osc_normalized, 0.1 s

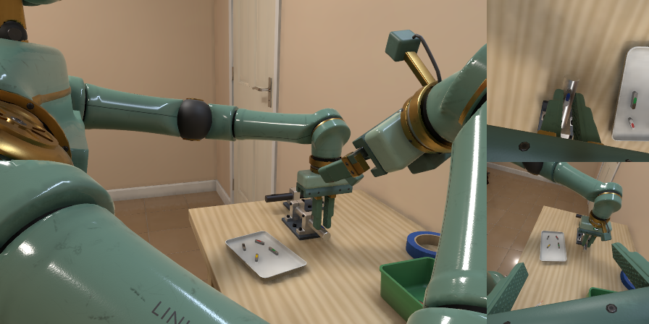R 497 -162 306, 11 88 -46, 92 9 39, 110. L 631 95 59, 0 -1 -100, -99 13 0, 13. Camera 155 -549 439, 39 87 -29, 91 -40 0

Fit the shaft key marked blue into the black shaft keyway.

[0.000, 0.000, 0.000, 0.000, 0.000, 0.000, -1.00, 0.004, -0.002, -0.005, 0.000, 0.000, 0.000, 0.76]
